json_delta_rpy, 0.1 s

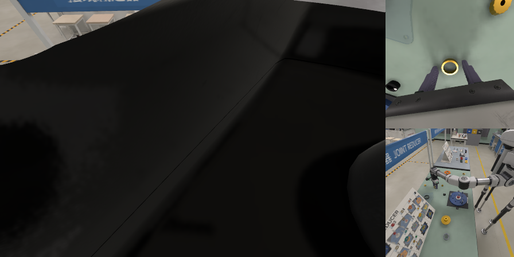R 624 -548 817, 0 -1 -100, -2 -100 1, 57. Base. Head -49 54. Camera 218 -55 1409, 38 -44 -81, -76 -65 0

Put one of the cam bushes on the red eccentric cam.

{"arm": {"position": {"x": 0.0, "y": 0.0, "z": -0.3}, "grip": 0.16}}
